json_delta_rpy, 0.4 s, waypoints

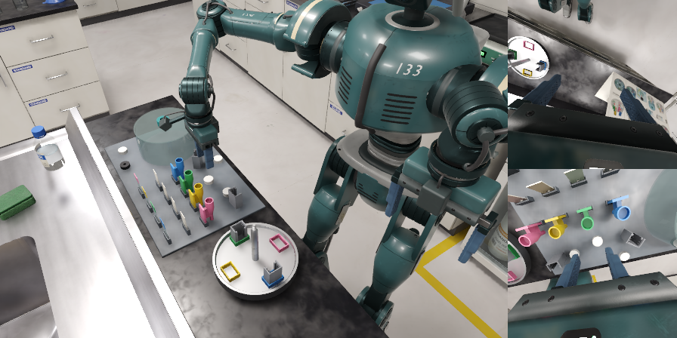R 336 -335 110, 0 0 -100, -22 -97 0, 47. L 334 249 325, 0 0 -100, 0 100 0, 110. Base. Camera 771 355 797, -49 -55 -67, -73 68 -3

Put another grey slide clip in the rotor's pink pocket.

{"right": {"position": {"x": -25.7, "y": -77.4, "z": -9.7}, "rotation": {"roll": 0.0, "pitch": 0.4, "yaw": -34.0}}, "left": {"position": {"x": -0.1, "y": 0.0, "z": 0.0}}, "base": {"forward": -0.1, "left": -0.1, "turn_left": 0.0}}
